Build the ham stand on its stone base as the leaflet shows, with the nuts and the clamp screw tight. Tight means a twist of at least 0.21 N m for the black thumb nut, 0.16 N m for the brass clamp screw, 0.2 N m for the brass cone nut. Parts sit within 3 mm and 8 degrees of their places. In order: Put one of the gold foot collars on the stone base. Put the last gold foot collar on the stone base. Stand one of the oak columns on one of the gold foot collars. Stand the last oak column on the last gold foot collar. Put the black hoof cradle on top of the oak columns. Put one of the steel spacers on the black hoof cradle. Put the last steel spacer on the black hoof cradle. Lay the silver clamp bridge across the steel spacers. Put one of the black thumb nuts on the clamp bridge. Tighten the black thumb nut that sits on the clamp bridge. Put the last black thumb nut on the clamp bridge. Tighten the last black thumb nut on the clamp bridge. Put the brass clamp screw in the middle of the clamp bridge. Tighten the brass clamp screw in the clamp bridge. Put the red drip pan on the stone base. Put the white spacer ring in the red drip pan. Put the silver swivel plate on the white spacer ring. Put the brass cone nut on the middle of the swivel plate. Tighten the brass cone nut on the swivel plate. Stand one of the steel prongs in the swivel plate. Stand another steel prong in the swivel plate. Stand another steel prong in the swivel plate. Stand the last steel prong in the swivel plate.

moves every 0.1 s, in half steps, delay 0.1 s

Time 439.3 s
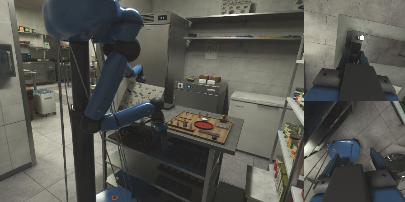C515 R514619464514599505542499409094e432577433 L479592716514596523584500446031e451540625

L500500500500500500511
hold
hold
hold
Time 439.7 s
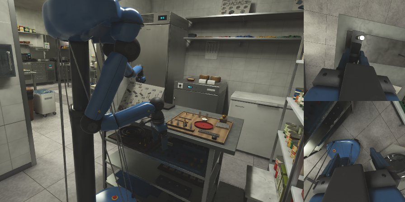C515 R514619464514599505542499409094e432577433 L479592716514596522584500446031e451540625

hold
hold
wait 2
L500482498500500500496
L500464498
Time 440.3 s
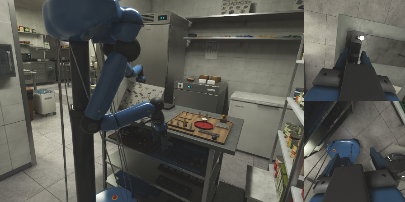C515 R514619464514599505542499409094e432577433 L479592716514596523584500446042e451540625

L500450500
L500446500
L500454500
L500466500
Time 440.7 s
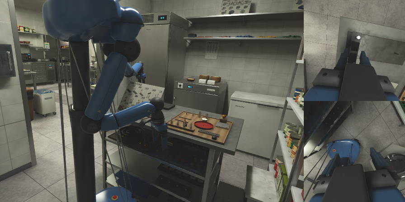C515 R514619464514599505542499409094e432577433 L479582716514596523584500446038e451538626

L500480500
hold
hold
hold
hold
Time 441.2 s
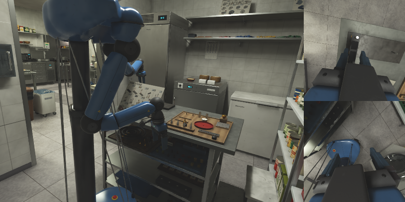C515 R514619464514599505542499409094e432577433 L479578716514596522584500446038e451537627

B503496500
B509487501
B517475501
B524465502
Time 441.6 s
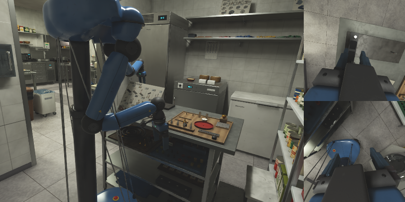C515 R516618462514599505542498409094e435577432 L481578714515596522584500446038e454537625

B529458502
B531455502
B531456502
B527462502
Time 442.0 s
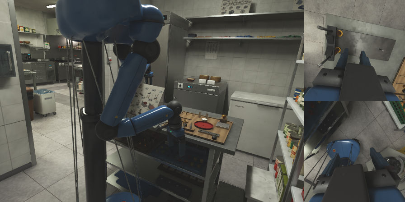C515 R537619448514599505542499409094e452577420 L500577700514596523584501446038e470537613

B519472501
B510484501
hold
hold
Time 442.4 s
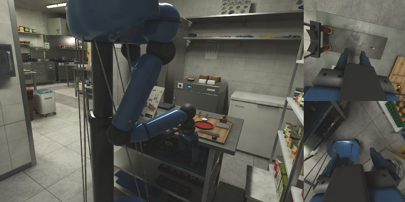C515 R548619441513599506543499410094e466577411 L510577693513596523585501447038e483537604

hold
hold
hold
hold
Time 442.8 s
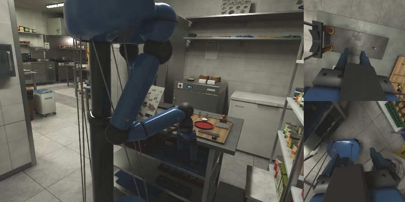C515 R546618442514599505543499410094e465577411 L508578694514596523585500447038e482537604

hold
hold
hold
hold
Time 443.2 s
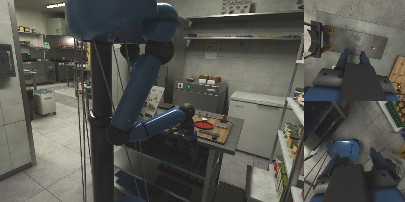C515 R547619442514599505543499410094e466577411 L509577694514596523585500447038e483537604

hold
hold
hold
hold
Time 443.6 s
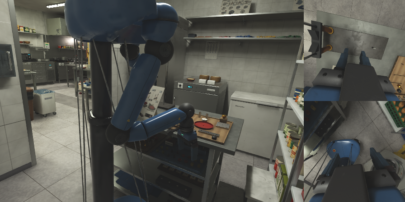C515 R547619442514599505543499410094e466577411 L509578694514596523585500447038e482537604

hold
hold
hold
L528490495
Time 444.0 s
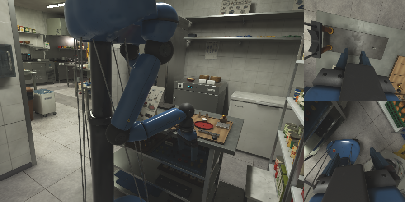C515 R546619442514599505543499410094e466577411 L509578694514596523585500447038e482537604

L556480487502500500500
L580472479504500502500
L593470474
L599468472504498500500
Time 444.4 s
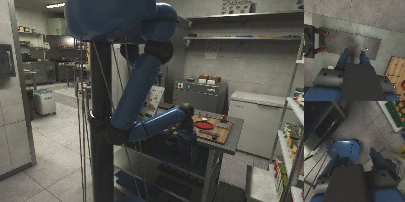C515 R546619442514599505543499410094e466577411 L522573691513596524585502447038e488536603

L597472468504498500500
L597476462504500500500
L595478460506500498500
L595486456506498498500
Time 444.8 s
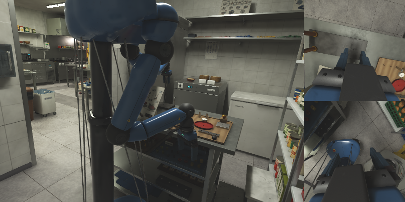C515 R546619442514599505543499410094e466577411 L544567683513595527585503448038e500534599

L593492450504498498500
L591498446504500498500
L589506444504500498500
L587514440504500496500
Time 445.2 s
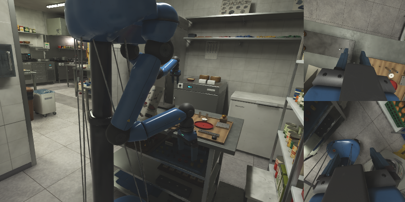C515 R547619442514599505543499410094e466577411 L564566672514594531586504449038e510535593

L581522436504500496500
L575528433506500496500
L571532431
L567540429504500496500
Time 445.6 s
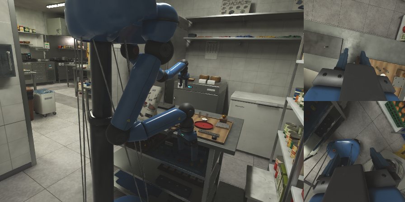C515 R546619442514599505543499410094e466577411 L582571657516592535586504449038e518539583

L563544429504500496500
L557550425504502496500
L553552423504502496500
L549554423504502494500
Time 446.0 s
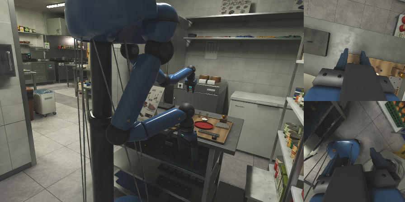C515 R547619442514599505543499410094e466577411 L596582641519591538586504449038e523546573

L543554423504504494500
L537558421504504496500
L536560419504504494500
L529558421504504494500
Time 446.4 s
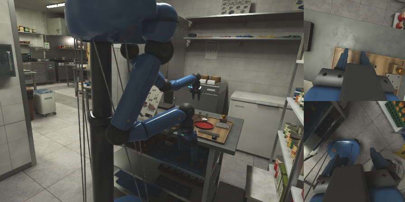C515 R546619442514599505543499410094e466577411 L605594624523589540585502447038e523553562

L523556426504504494500
L517554438502504496500
L511548454502504496500
L506536474
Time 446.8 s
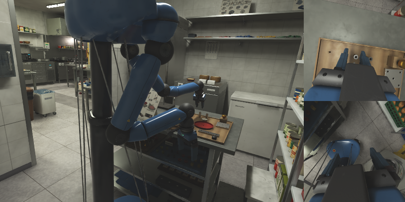C515 R546619442514599505543499410094e466577411 L610607609527587542583501445038e521560552

L500528490
hold
L500504500
hold
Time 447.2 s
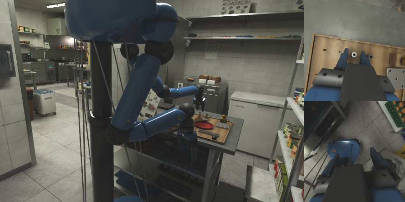C515 R546619442514599505543499410094e466577411 L610612607528586542583500444038e520562550

hold
hold
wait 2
L502520500
L506540500498502500500
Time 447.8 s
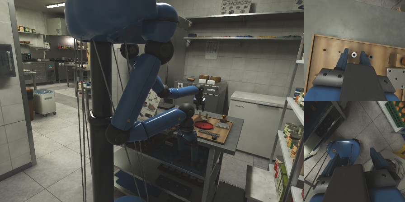C515 R546619442514599505543499410094e466577411 L610612607528586542583500444038e520562550

L504546500
L502538500
L498524500
hold
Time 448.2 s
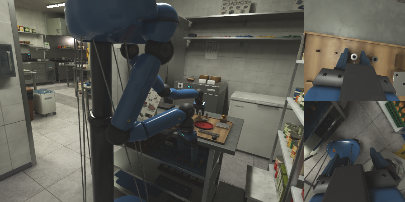C515 R547619442514599505543499410094e466577411 L611621607528587541582500443038e522561551

hold
hold
L500500500500500500462
hold
hold
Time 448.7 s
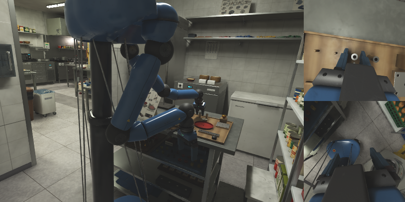C515 R546619442514599505543499410094e466577411 L611622607529587541582500443038e522561551

hold
hold
hold
hold
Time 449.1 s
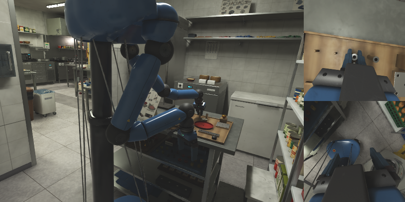C515 R546619442514599505543499410094e466577411 L611622607529587541582500443017e522561551

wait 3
L500470500
L500438506
L497424532500496502500
L495420560500494502500
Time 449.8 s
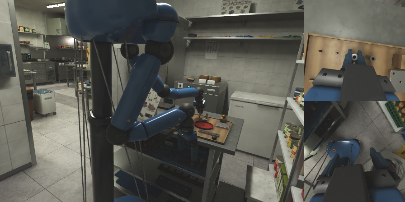C515 R547619442514599505543499410094e466577411 L611615607529587541582500443017e521561551

L493418574498492500500
L487422576498492500500
L481422576498494502500
L475424576498494502500
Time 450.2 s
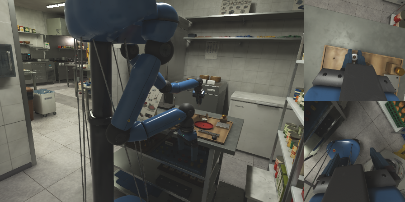C515 R547619442514599505543499410094e466577411 L609598622526587541585500448017e524554559

L469428577498492500500
L461434577498494500500
L453440579500494500500
L444450581500494500500
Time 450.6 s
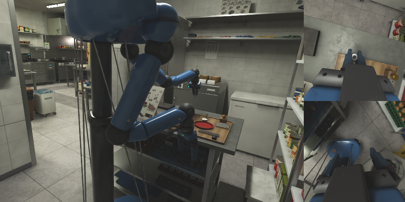C515 R547619442514599505543499410094e466577411 L603582639523588541588499452017e525546569

L436460581498496500500
L431466579498496500500
L427472577500496502500
L425472573500496502500
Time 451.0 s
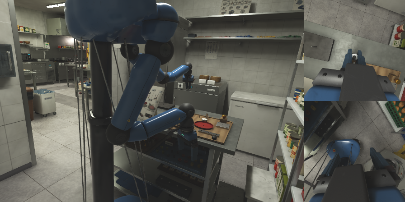C515 R547619442514599505543499410094e466577411 L589573657522589541589499455017e520542580

L421474571500496500500
L417476568500496500500
L413478566500496500500
L411480562
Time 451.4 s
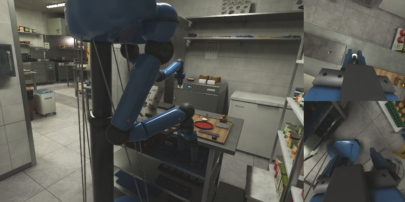C515 R547619442514599505543499410094e466577411 L572568673520589541591499458017e513539588

L409484558500496500500
L409484556
L407486552500498500500
L403486550500496500500
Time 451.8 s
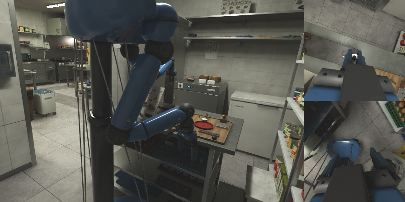C515 R546619442514599505543499410094e466577411 L552564686519589541592499460017e503537596

L399486546
L399488542502498500500
L399492538502498500500
L397492536502496500500
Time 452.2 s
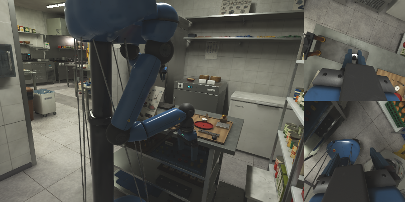C515 R546619442514599505543499410094e466577411 L530561697519589542592499462017e492536602

L395492532
L393494528502496500500
L394494524
L394494522502498500500
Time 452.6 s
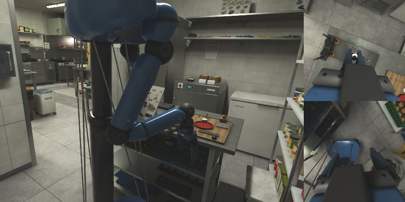C515 R546619442514599505543499410094e466577411 L507560704518588544593499464017e481536605

L394494518502496500500
L398496514502496502500
L414500508504498502500
L432506505
